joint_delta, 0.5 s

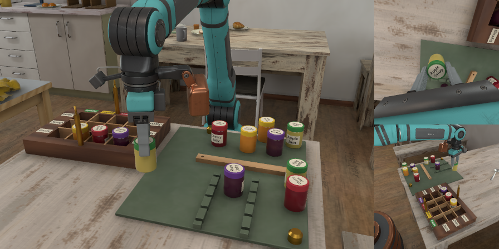R joints -9 22 77 0 80 -112, 872 122 141, 0 0 -100, -86 -50 0, 43. Camera 1388 472 467, -82 -40 -42, -44 90 -1

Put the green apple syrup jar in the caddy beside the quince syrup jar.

R600488499503515360496
